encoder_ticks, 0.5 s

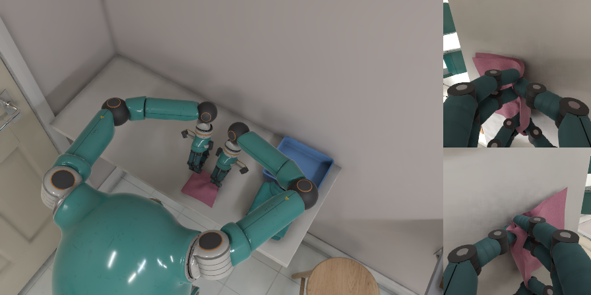R joints 93 55 -73 101 107 -86 -103, 409 -104 826, -38 14 -91, -89 19 41, 0, tips 0 -7 146, 12 4 148, -12 5 147. L joints 100 30 -72 79 107 -95 -120, 421 -18 841, -45 -3 -89, 88 -20 -43, 0, tips 0 6 143, 12 -5 144, -12 -5 145. Torso joints 413. Base. Camera -254 -399 2280, 47 20 -86, 40 -92 1
3108,2670,1222,3194,3264,1073,880,0,0,-7,146,12,4,148,-12,5,147,3190,2392,1231,2949,3266,966,680,0,0,6,143,12,-5,144,-12,-5,145,413,0,0,2048

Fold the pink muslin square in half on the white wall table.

3125,2663,1211,3150,3263,1068,847,0,0,25,123,12,-25,130,-12,-22,131,3204,2377,1227,2894,3257,962,641,0,0,-19,126,12,14,134,-12,15,134,412,0,0,2048
